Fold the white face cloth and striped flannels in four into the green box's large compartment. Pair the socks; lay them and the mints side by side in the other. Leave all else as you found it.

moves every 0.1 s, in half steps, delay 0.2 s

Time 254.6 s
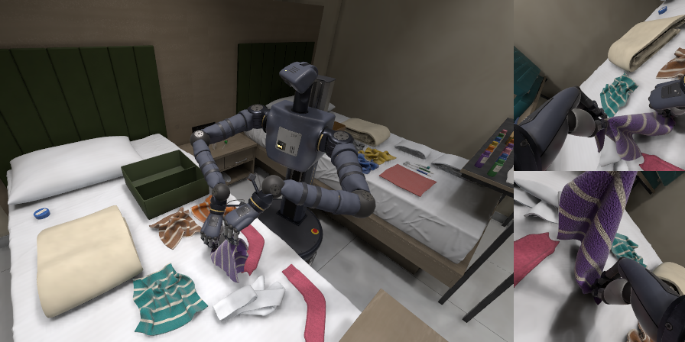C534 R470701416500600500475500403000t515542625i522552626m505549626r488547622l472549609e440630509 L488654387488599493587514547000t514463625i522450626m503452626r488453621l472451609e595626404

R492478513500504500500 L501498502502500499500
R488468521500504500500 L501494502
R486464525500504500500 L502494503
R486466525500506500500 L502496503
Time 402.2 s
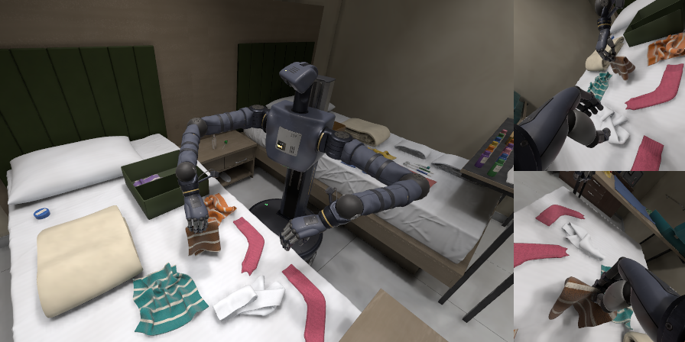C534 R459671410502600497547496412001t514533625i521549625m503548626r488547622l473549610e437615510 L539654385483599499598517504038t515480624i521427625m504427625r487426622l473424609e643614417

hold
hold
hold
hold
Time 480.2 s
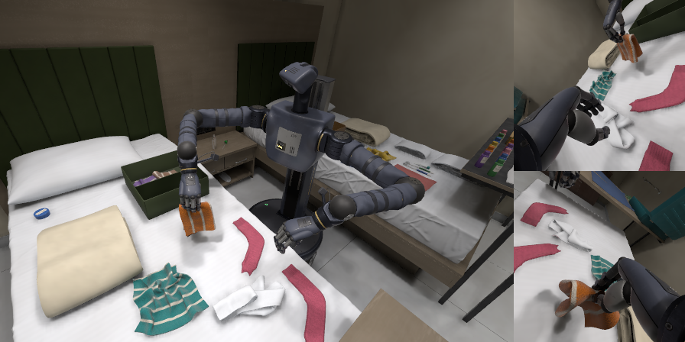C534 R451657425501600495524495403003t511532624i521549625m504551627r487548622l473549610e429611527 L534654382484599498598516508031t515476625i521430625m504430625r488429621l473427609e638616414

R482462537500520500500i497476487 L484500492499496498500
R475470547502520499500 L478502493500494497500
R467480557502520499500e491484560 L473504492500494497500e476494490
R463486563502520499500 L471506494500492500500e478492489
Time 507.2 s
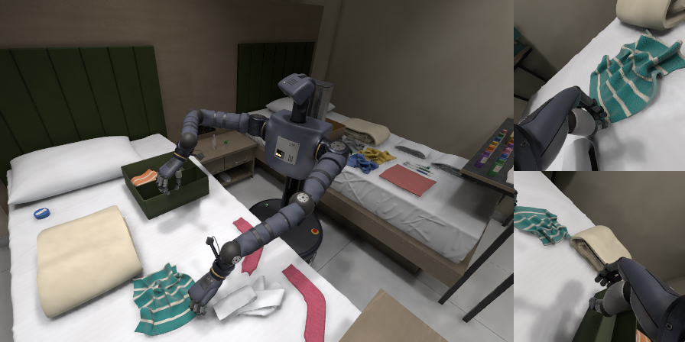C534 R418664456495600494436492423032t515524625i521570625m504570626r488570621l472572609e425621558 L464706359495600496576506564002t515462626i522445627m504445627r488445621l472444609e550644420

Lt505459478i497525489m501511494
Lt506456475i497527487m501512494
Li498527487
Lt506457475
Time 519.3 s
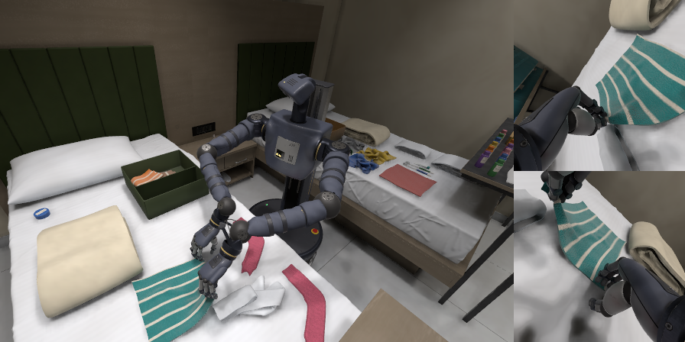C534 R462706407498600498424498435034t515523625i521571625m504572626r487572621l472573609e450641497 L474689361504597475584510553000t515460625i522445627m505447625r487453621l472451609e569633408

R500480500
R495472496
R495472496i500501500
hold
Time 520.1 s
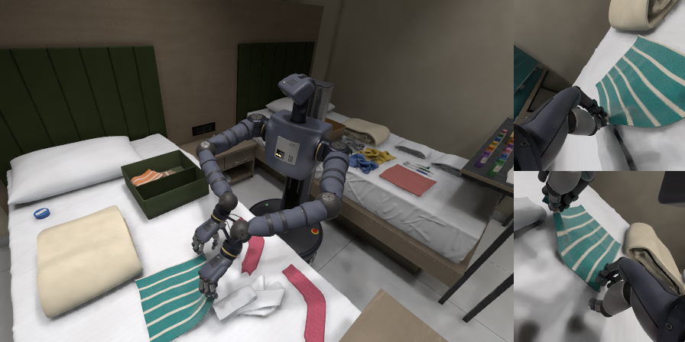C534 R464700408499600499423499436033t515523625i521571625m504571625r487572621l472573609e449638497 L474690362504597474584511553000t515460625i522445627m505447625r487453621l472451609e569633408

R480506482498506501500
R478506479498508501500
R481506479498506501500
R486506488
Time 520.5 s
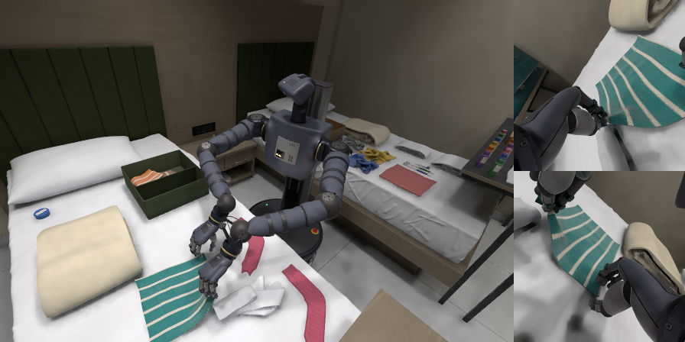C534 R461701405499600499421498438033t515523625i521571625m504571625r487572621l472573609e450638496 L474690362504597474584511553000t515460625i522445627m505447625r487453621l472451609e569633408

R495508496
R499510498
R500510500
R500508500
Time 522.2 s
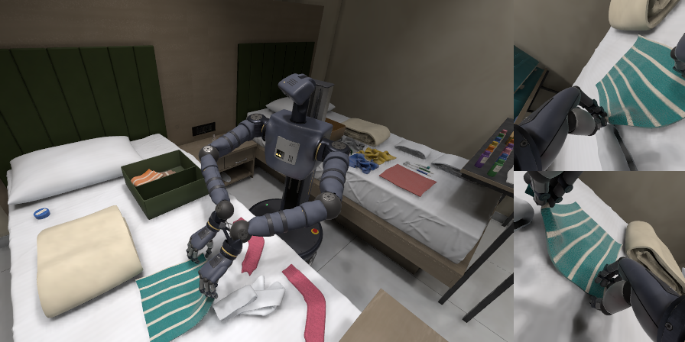C534 R458706403496600497420495440026t515528625i521568626m504568625r487568621l472569609e452642494 L474690362504597474584511553000t515460625i522445627m505447625r487453621l472451609e569633408

Rt500505500i500494500m500495500r500496500l500495500
Rt500505499i500493499m500495500r500496500l500495500
Rt500506499i500492499m500495500r500496500l500496500
Rt500506499i500493499m500495500r500496500l500496500
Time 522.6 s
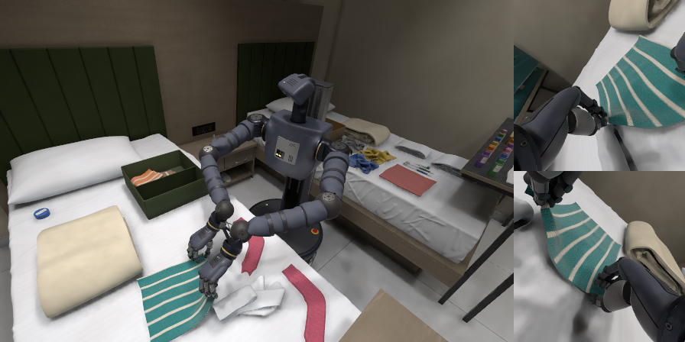C534 R458706403496600497420495440017t515532625i521563626m504564625r487564621l472563609e452641494 L474690362504597474584511553000t515460625i522445627m505447625r487453621l472451609e569633408

Rt500505500i500494500m500495500r500495500l500495500
Rt500505500i500494500m500495500r500495500
Rt501506500i500493499m500495500r500495500l501495500
Rt501508500i500491499m500495500r500495500l501495500
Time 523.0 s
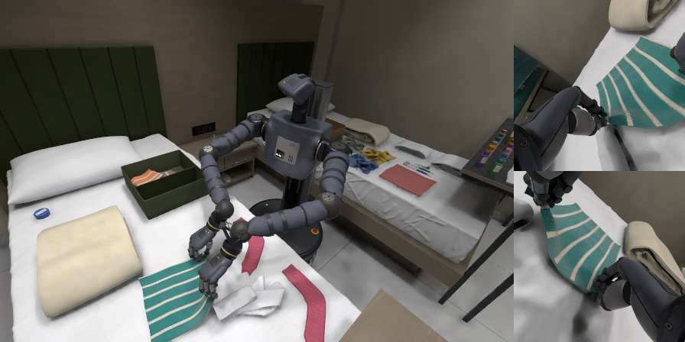C534 R458706403496600497420495440009t514535625i521558626m504559625r487559621l472558609e452641494 L474690362504597474584511553000t515460625i522445627m505447625r487453621l472451609e569633408

Rt501503499i500495499m500494500r500495500l500495500
Rm500494500r500495500l500495500
Rm500493499r500495500
Rt502515496i499492497m500497498r500496500
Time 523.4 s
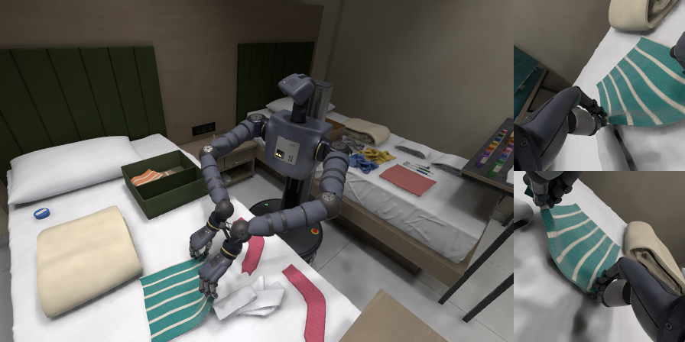C534 R458706403496600497420495440005t514535626i521555627m504555626r487553622l473552609e452641494 L474690362504597474584511553000t515460625i522445627m505447625r487453621l472451609e569633408

Rt504530488i499484493m501493495
Rt506543478i498477489m501490493
Rt507544475i497476488m501488493
Rt507539477i497482490
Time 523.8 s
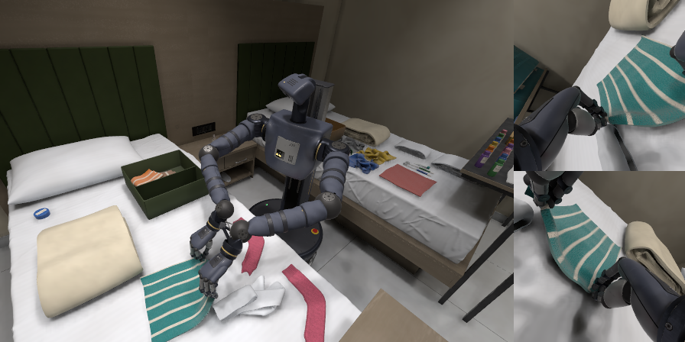C534 R458706403496600497421495440000t513540624i522550625m504553626r487548622l472549609e452641494 L474690362504597474584511553000t515460625i522445627m505447625r487453621l472451609e569633408

hold
Ri497481490
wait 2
Rm500485492 L500502500
hold
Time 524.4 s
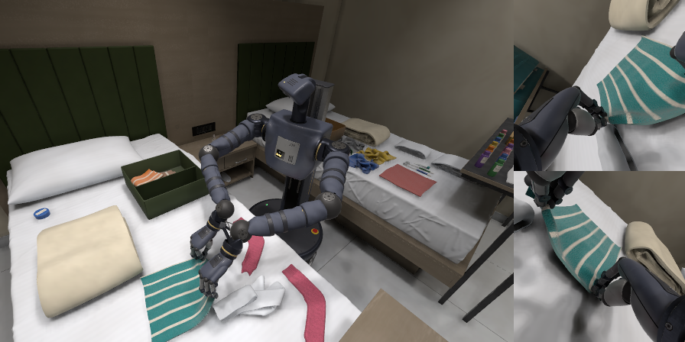C534 R458705403496600497421495440000t512546623i522547624m505556627r487547622l472549609e452641494 L474690362504597474584511553000t515460625i522445627m505447625r487453621l472451609e569633408

Rt509533479m501484492
Rt508526483
hold
hold
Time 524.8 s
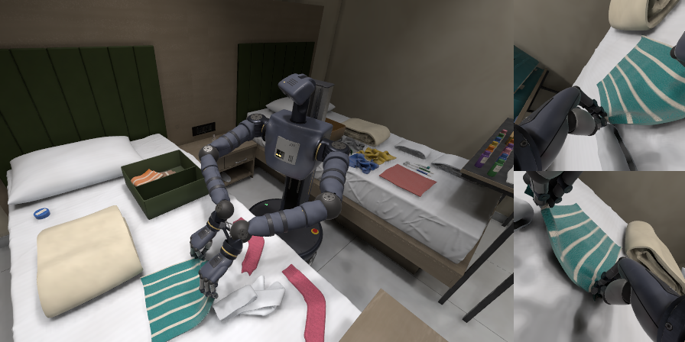C534 R458706403496600497420495440000t513555619i521543623m502553625r487547622l472549609e452641494 L474690362504597474584511553000t515460625i522445627m505447625r487453621l472451609e569633408

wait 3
R497498500
R496492501499498498500e494488502
R497490502499496498500
R497486502
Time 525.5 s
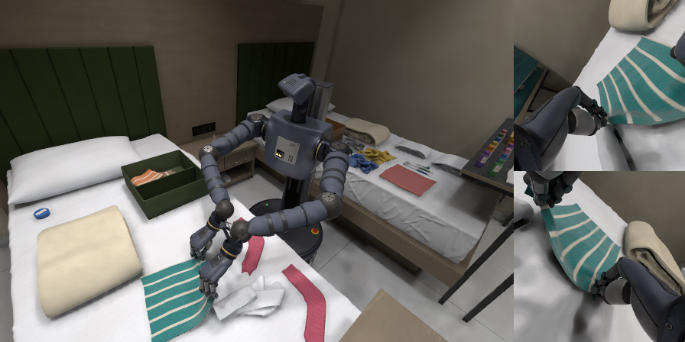C534 R458706403496600497420495440000t513555619i521543623m503553626r487547622l472549609e452641495 L474690362504597474584511553000t515460625i522445627m505447625r487453621l472451609e569633408

R494484502500498500500
R492484503501496502500
R492480506502494503500 L502496503
R489472508505492507500 L507492507503502500500
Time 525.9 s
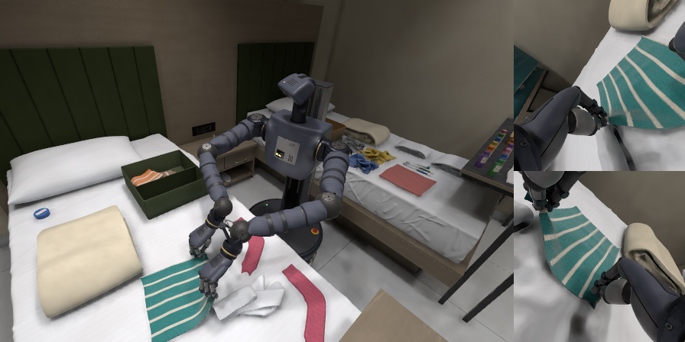C534 R457703404497600497422496438000t513556619i521544623m503552625r487547622l472549609e451639496 L474690362504597474584511553000t515460625i522445627m505447625r487453621l472451609e569633408

R484468509506492508500t506521486i498487492m501489494r500502500l500501500 L509490509
R484470509506492508500r500504500l500504500 L509492509503502500500
R484470509505492507500i498487493 L509492509503502500500
R486470508506492505500t507519488i499489494m503491495 L509492506504502502500
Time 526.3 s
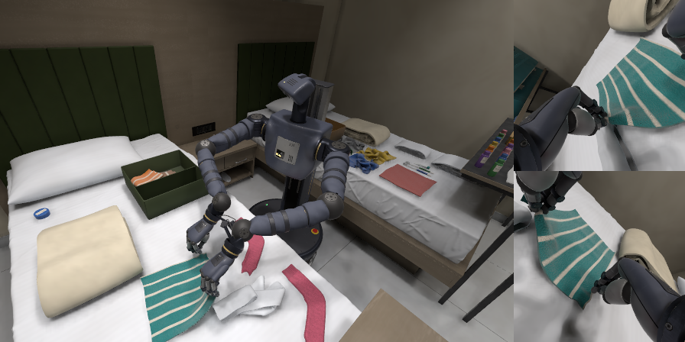C534 R454698405493600499425494434000t513556619i521544623m503551625r487548622l472549609e448635497 L475689363503597475585510552000t515460625i522445627m505447625r487453621l472451609e571633407

R491482504505494504500t505512494i499493495m503493496
R496494501501498502500t504504500i501497497m503496498 L503498500
R500500500t502498503i501501499m502497499
Rt500489506i500506501m501499500
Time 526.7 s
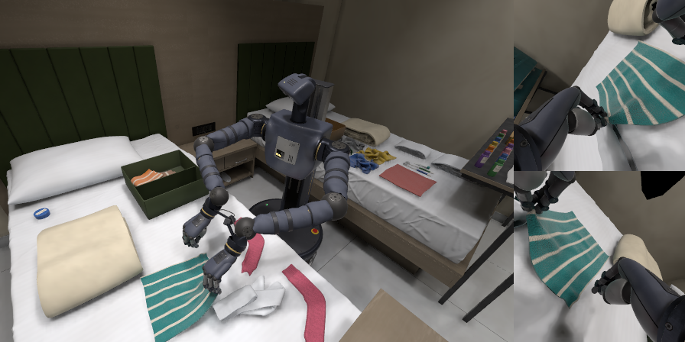C534 R451692407488599503430494429000t512557618i521543622m502551625r487551622l472553609e447632499 L477687364502597477585510551000t515460625i522445627m505447625r487453621l472451609e574632407

Rt499488505i500504501
R503504498499504498500t499483505i502507501m500503499r500505501l499505501 L500500503496500498500
R507508495498506494500t499478505i502517503m500507499r500512500l499514501 L498500501495500496500
R510508493498506494500t498467505i503523503m499516500r500516500l500517500 L498500501495498496500
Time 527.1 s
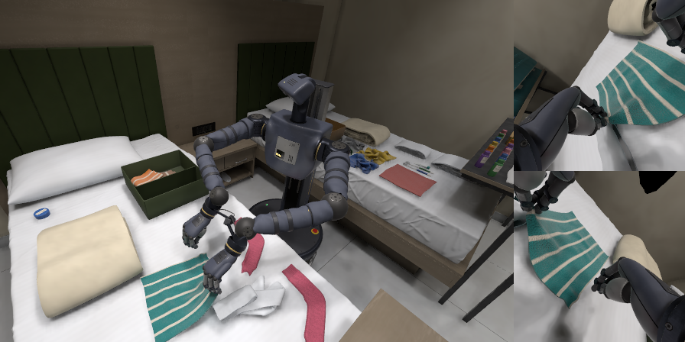C534 R451692407488599502430493429000t514557621i522547622m503553627r487551622l472553609e446632499 L477687364502597478585510551000t515460625i522445627m505447625r487453621l472451609e574632407

R511506495498508494500i503522503m500513500r501511499 L500500500493498497500
R511506495497508492500t499474502i501515501m501512500r500510500l501508499
R510508493497506492500i499505500r500506500l501505500 L500500500496500498500
R510512493497506495500t501496500
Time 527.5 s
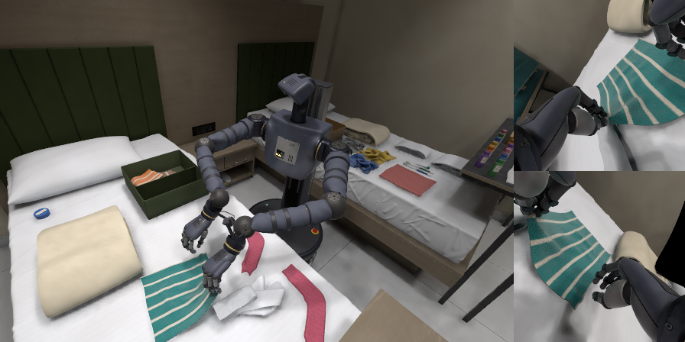C534 R453694406493600502426496433021t512531626i525567624m502566626r487566622l472569609e448634497 L477688365504596473585510552000t515460625i522445627m505447625r487453621l472451609e573632407

R510514493497508495500t502499500i498500501e509504491 L500500503499500498500
R510514493497508495500i498500501 Le500492500
R510512493498508497500 L500498500
R510514493498508497500i498499500
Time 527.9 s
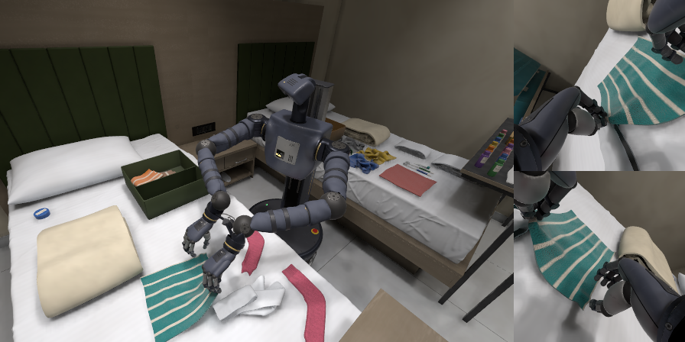C534 R456696404498600500422498437036t513521625i524572625m504571626r487572622l473574609e450635496 L477688365506596472585510552000t515460625i522445627m505447625r487453621l472451609e573632407

R510516493497506495500
R507516495498504497500
R502516499t501501499
R500516500
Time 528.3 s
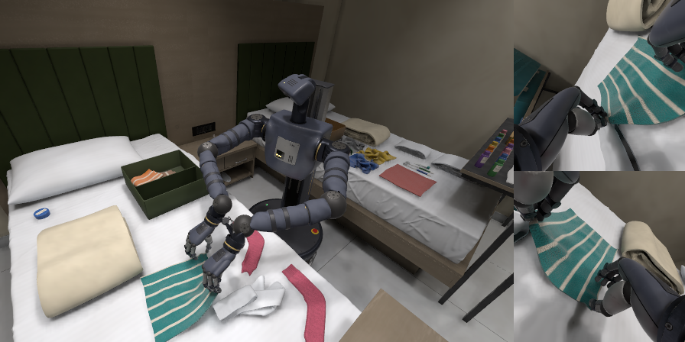C534 R458699403500600498419499441035t514522625i522572625m504571626r487572622l473574609e452637494 L477687365506596472585510551000t515460625i522445627m505447625r487453621l472451609e573631407

R501516502
R501514502
R500512500
R500508500
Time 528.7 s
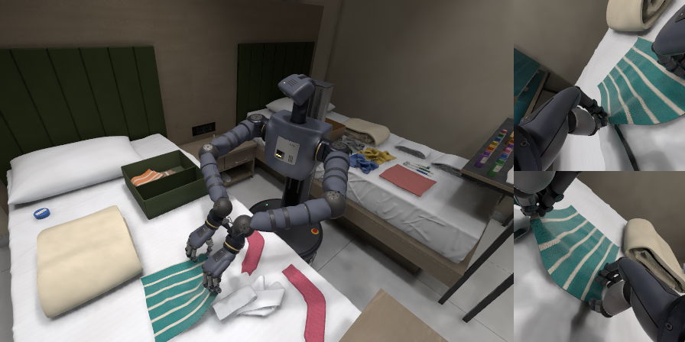C534 R458703402501600497418499442034t514523624i521571625m504571626r487572622l473574609e452640494 L477688365506596472585510551000t515460625i522445627m505447625r487453621l472451609e573631407

R500508500
R500508500
R500508500
hold
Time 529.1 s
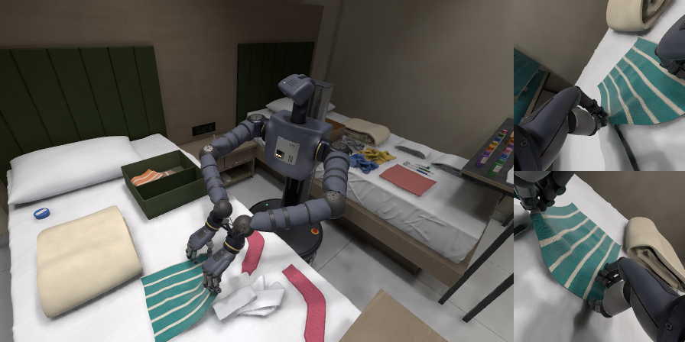C534 R458705402501600497418499442034t514523624i521571625m504571626r487572622l473574609e453641494 L477688365506596472585510551000t515460625i522445627m505447625r487453621l472451609e573631407

hold
Rt501504500i500497500m500496500r500496500l500497500
Ri500496500m500495500r500495500l500496500
Rt500504500i500496500m500495500r500495500l500496500
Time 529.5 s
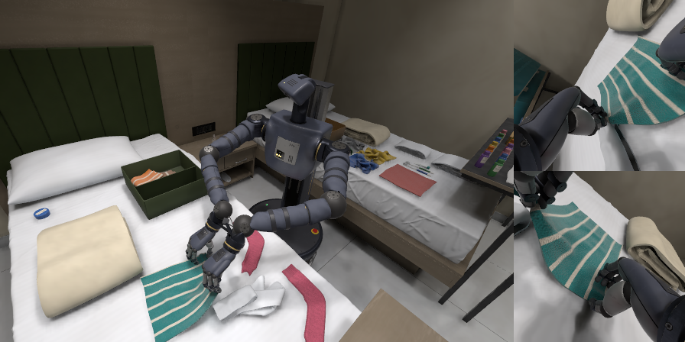C534 R458706402501600497418499442034t514523624i521571625m504571625r487572622l473574609e453641494 L477687365506596472585510551000t515460625i522445627m505447625r487453621l472451609e573631407

Rt500504500i500495500m500494500r500495500l500495500
Ri500495500m500494500r500495500l500495500
Rt500504500i500495500m500494500r500495500l500495500
Rt500504500i500495500m500494499r500495500l500494500
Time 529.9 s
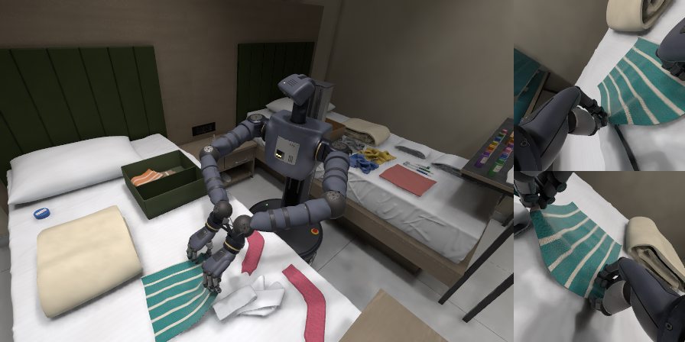C534 R458706402501600497418499442024t515528624i521566625m504566626r487565622l473568610e453641494 L477688365506596472585510551000t515460625i522445627m505447625r487453621l472451609e573631407

Rt500504500i500495500m500494499r500495500l500494500
Rt500504500i500495500m501494499r500495500l500494500
Rt500504500i499494500m501495500r500495500l500494500
Rt500504500i499494500m500495500r500495500l500494500
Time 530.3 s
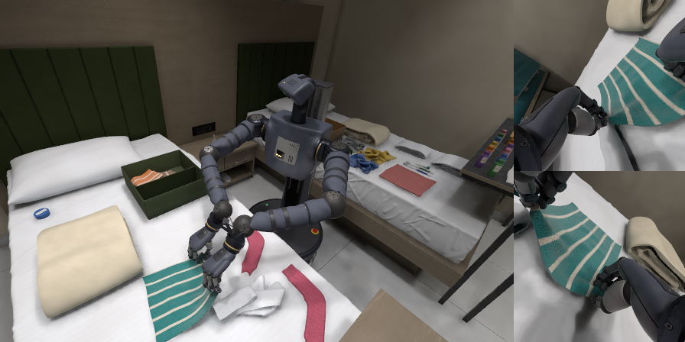C534 R458706402501600497418499442015t515531624i522561626m503561625r487560622l473562610e453641494 L477688365506596472585510551000t515460625i522445627m505447625r487453621l472451609e573631407

Rt500505500i500493499m500495500r500494500l500494500
Rt500505500i500492499m500494499r500494500l500494500
Rt500506500i500493499m500494499r500494500l500494499
Rt500507499i500493499m500493499
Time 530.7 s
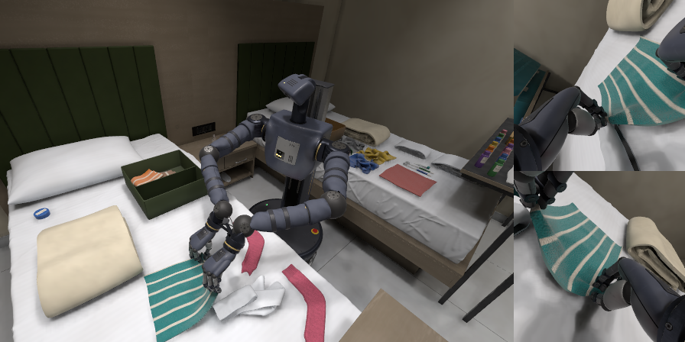C534 R458706402501600497418499442005t515535625i521555626m504555626r487552622l472553610e453641494 L477687365506596472585510551000t515460625i522445627m505447625r487453621l472451609e573631407

Rt500503499i500497499m500494499
Rt500507499i499496499m500498499
Rt501523492i498488495m501494496
Rt504538483i498481491m501491494r500499500
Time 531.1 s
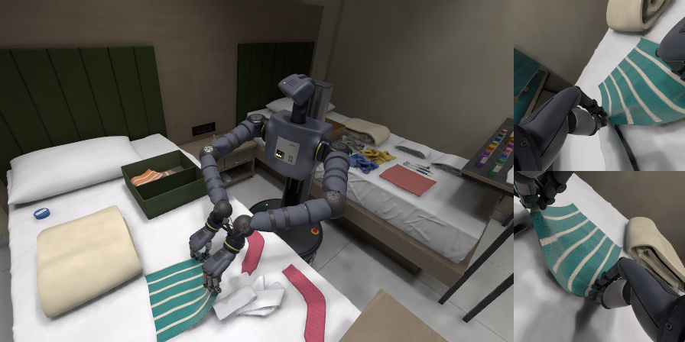C534 R458706402501600497418499442002t516534626i521551626m504551626r487548622l472549609e453641494 L477687365506596472585510551000t515460625i522445627m505447625r487453621l472451609e573631407

R498504501t506546474i497474487m501487493
Ri498474487
hold
hold
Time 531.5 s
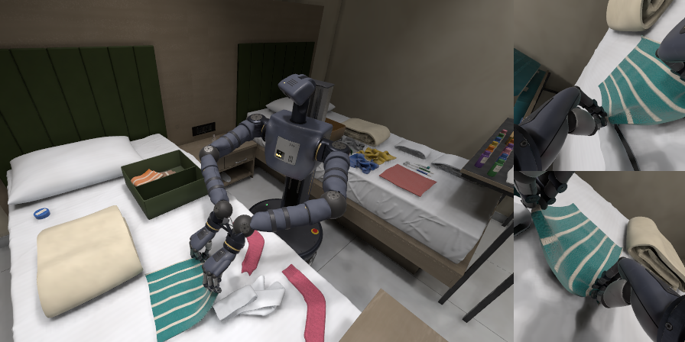C534 R459706402501600497418499442000t515538625i521552626m503551625r487547622l472549609e453641494 L477687365506596472585510551000t515460625i522445627m505447625r487453621l472451609e573631407

R498504501t506543475i497474487
hold
hold
Rt506544475
hold
hold
Rm504488494
hold
hold
Ri497473486
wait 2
R497496502501498502500
R495488503 L500498500
R493484505500496503500
R495480503500496503500 L500496500
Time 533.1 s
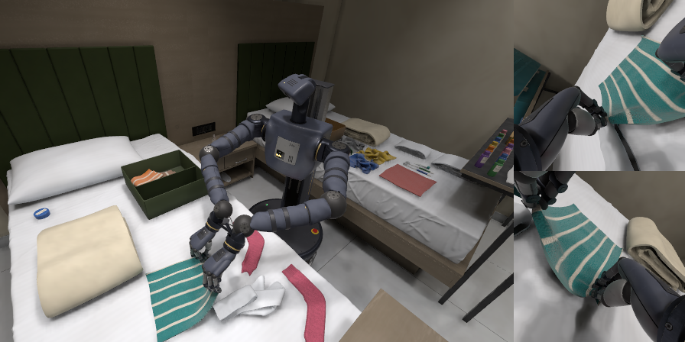C534 R458705402501600498419499442000t515539625i521553626m502550626r487547622l472549609e453641494 L477687365506596472585510551000t515460625i522445627m505447625r487453621l472451609e573631407

R495480503501496504500
R495478503501494504500e492480503 L500496500
R490474507501494504500 L500490503501502502500
R484466509502496506500 L498482504
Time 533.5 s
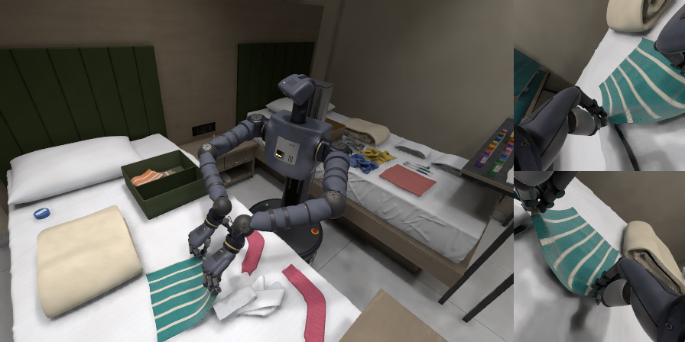C534 R457702403498600498420497439000t515540625i521553626m502550626r487547622l472549609e451639495 L477687365506596472585510551000t515460625i522445627m505447625r487453621l472451609e573630407

R484462509505496507500 L500480503502502503500
R484460509505496507500 L497480502502504503500
R483462510503494508500 L497480502504504502500
R483462510503494508500 L498480504504502502500
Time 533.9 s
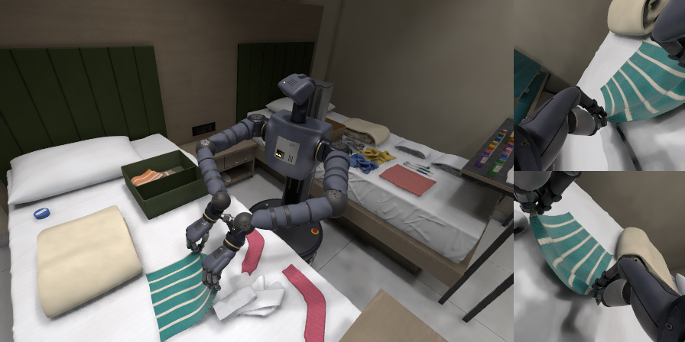C534 R454695405494600499423495436000t515540625i521553626m502550626r487547622l472549609e449634497 L476684365504596473586511550000t515460625i522445627m505447625r487453621l472451609e574629407

R481462508503496508500 L498480504502502503500
R481462508503496508500e492472506 L500480503502504503500
R481462508503494508500 L500480503502504503500
R483462510503494508500 L497478502502504503500
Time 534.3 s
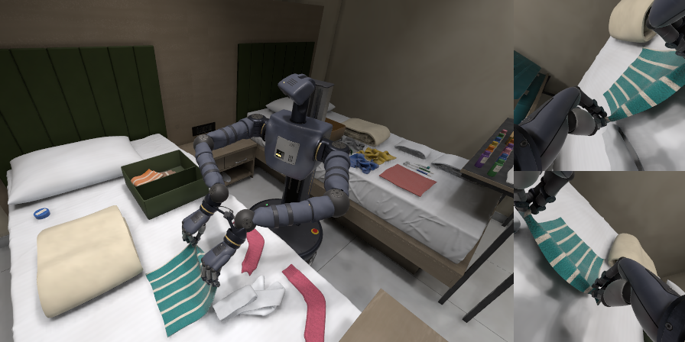C534 R451688407489599501426493434000t515540625i521553626m502550626r487547622l472549609e446630499 L476680366502597475586511549000t515459625i522445627m505447625r487453621l472451609e575628406

R484458509 L494468502502502503500
R483452507498498504500 L493460500503502505500i496528486
R482450505495498503500 L490454500502502506500e498476501
R482452505495498503500 L492454499502502506500
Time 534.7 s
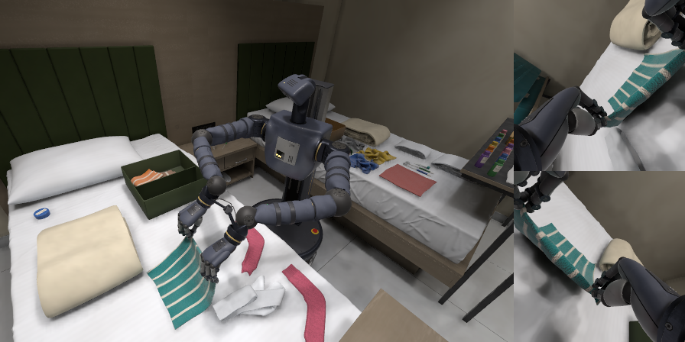C534 R446678409484599502429490431000t516540625i521553626m502550626r487547622l472549609e444624501 L474675367498597477588513547000t515459625i522445627m505447625r487453621l472451609e575626406

R482452505495498503500e490472514 L490454500502502506500
R482452505495498503500 L492454499503502508500
R482450505494498502500 L492454499503504508500
R483454507494498502500 L492456499503504505500
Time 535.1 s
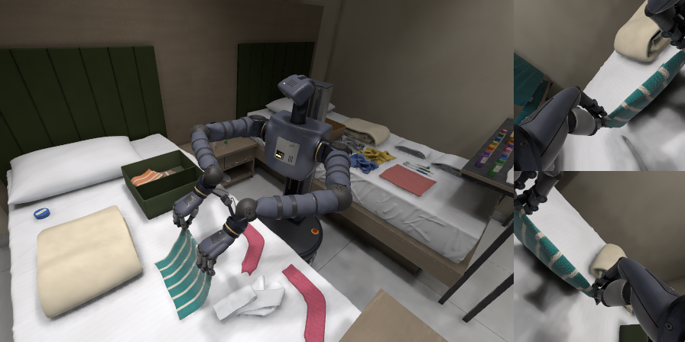C534 R443667409481598498430485430000t516540625i522553626m502550626r487547622l472549609e442619504 L472665367493597479588516545000t515459625i523445627m505447625r487453621l472451609e575622406

R482452505495498503500 L490454497502502506500
R480454509497500502500 L490456500502502506500
R475464517498500501500 L484466509
R470478526 L477478519
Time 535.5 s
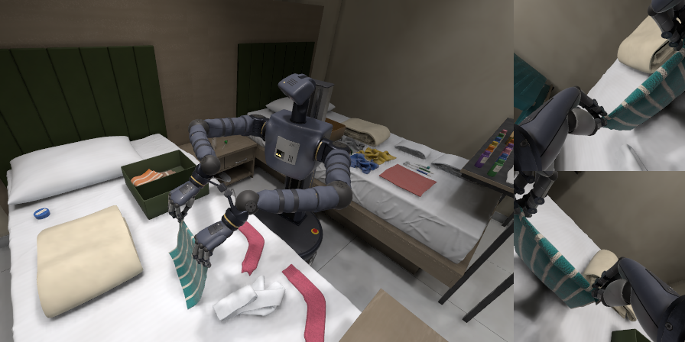C534 R439657410479598493432481429000t516540625i522553626m502550626r487547622l472549609e440615508 L469655368487597481588520543000t516459625i523445627m505447625r487453621l472451609e574619407

R464486533e481490535 L472484527
R465486534e480490538 L472486527
R467486533e483492534 L474484526
R469488529 L476484522
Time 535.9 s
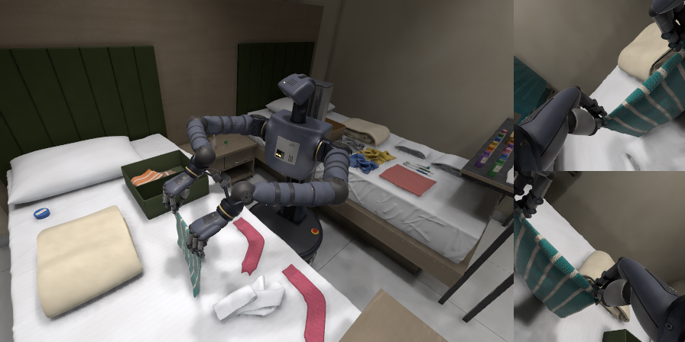C534 R434651414479597492432480429000t516540625i522553626m502550626r487547622l472549609e437612514 L464649372486597482588521543000t516459625i523445627m505447625r487453621l472451609e570617408

R479496519 L485494513
R490502510 L498504501
R498506504 L504508495
R500508503 L505508494
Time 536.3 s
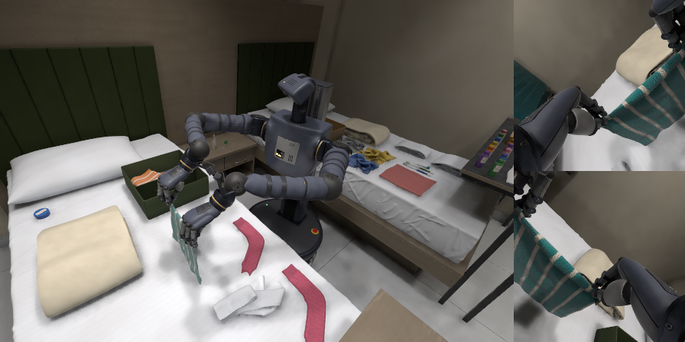C534 R428648420479598492432480429000t516540625i522553626m502550626r487547622l472549609e434611520 L458646378486597482588521543000t516459625i523445627m505447625r487453621l472451609e566615410

R498510504 L505508497
R497510502 L505508497
R498512504 L505512497
R501516504 L505516497
